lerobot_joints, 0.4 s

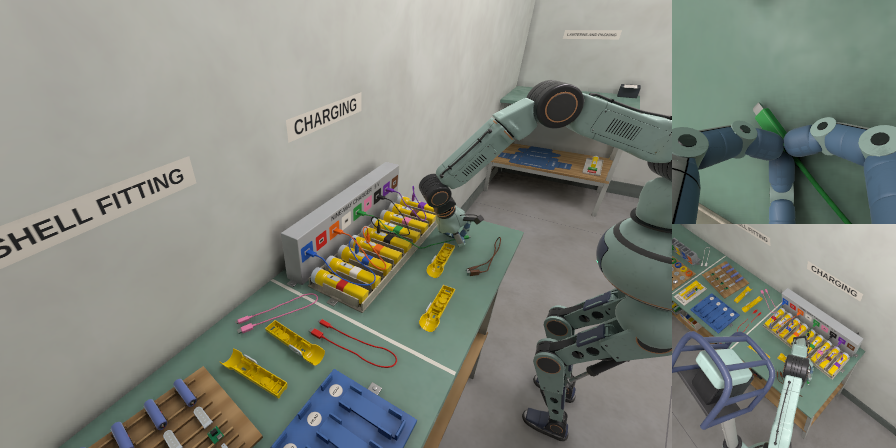R joints -30 56 76 -22 72 -19, 433 186 5, -24 -49 -84, 38 75 -54, 4, tips 0 -9 133, 10 3 133, -10 4 134. Torso joints 268. Base. Camera 165 1183 679, 53 -66 -53, -80 -60 -4
{"j1.pos": -30.1, "j2.pos": 55.6, "j3.pos": 76.0, "j4.pos": -22.3, "j5.pos": 71.7, "j6.pos": -19.2, "grip.pos": 3, "thumb_x.pos": 0.0, "thumb_y.pos": -9.5, "thumb_z.pos": 132.6, "index_x.pos": 9.9, "index_y.pos": 3.4, "index_z.pos": 133.5, "middle_x.pos": -9.6, "middle_y.pos": 3.7, "middle_z.pos": 133.5, "t1.pos": 268.1, "forward.pos": 0.0, "left.pos": 0.0, "turn_left.pos": 0.0}

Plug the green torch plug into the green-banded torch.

{"j1.pos": -30.1, "j2.pos": 56.1, "j3.pos": 75.9, "j4.pos": -22.5, "j5.pos": 71.7, "j6.pos": -19.1, "grip.pos": 0, "thumb_x.pos": 0.0, "thumb_y.pos": -5.0, "thumb_z.pos": 130.1, "index_x.pos": 1.4, "index_y.pos": 1.0, "index_z.pos": 128.3, "middle_x.pos": -3.0, "middle_y.pos": 1.5, "middle_z.pos": 129.0, "t1.pos": 267.9, "forward.pos": 0.0, "left.pos": 0.0, "turn_left.pos": 0.0}
